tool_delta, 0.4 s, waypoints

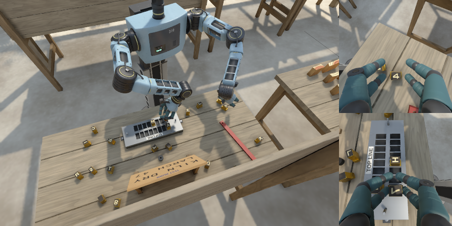R -48 843 536, -52 83 -18, -32 0 95, 4, tips 19 -12 128, 19 8 127, -19 20 131, -19 -20 131. L 361 846 648, 37 84 40, 73 0 -68, 41, tips 19 29 131, 19 -29 131, -19 -29 131, -19 29 131. Base. Camera 1791, -1 84 55, 100 1 0

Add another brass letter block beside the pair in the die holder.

R496500505500500500499t500500500i500499499m500487496r500512496 L500500500500500500501t500500500i500500500m500500500r500500500 B500500500
